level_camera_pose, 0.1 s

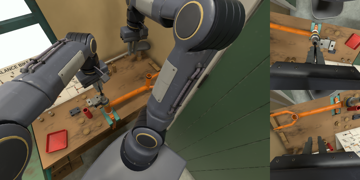R -14 422 499, -11 99 -6, -89 -12 -44, 16. L -157 466 316, 0 100 0, -76 0 -65, 5. Base. Camera 1511, 0 84 55, 100 0 0
R497605375489599494411488456016 L461617329500600500424500435005 B500500500

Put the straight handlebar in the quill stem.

R503607382498600498412497453016 L461616329500600500424500435000
